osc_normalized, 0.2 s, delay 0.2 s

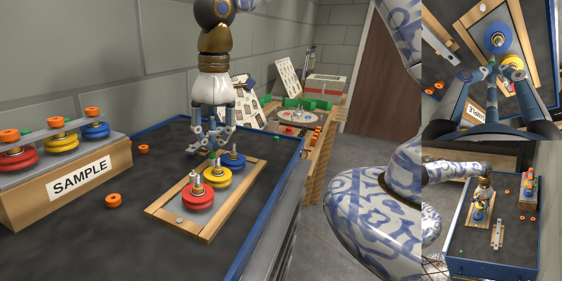R 465 156 80, 0 0 -100, -51 86 0, 0, tips 0 -7 148, 8 5 147, -7 4 148. Base. Camera 234 569 295, 45 -79 -41, -87 -50 1

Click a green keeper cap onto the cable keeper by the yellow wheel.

[0.000, 0.000, -0.047, 0.000, 0.000, 0.000, 1.00, 0.000, 0.007, -0.002, -0.010, -0.004, -0.004, 0.010, -0.004, -0.004, 0.000, 0.000, 0.000]
